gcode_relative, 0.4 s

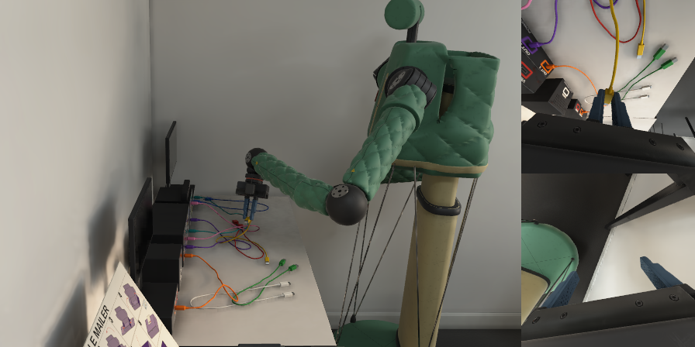R 247 -225 -5, 33 -15 -93, 68 -65 34, 110. L 605 350 178, 7 43 -90, -99 17 0, 14. Base. Camera 414 2043 889, 9 -95 -31, -99 -10 4

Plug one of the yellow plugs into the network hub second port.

T2 G91 G1 X44.2 Y-76.4 Z62.5 A-0.1 B0.1 C-14.3 S0.0
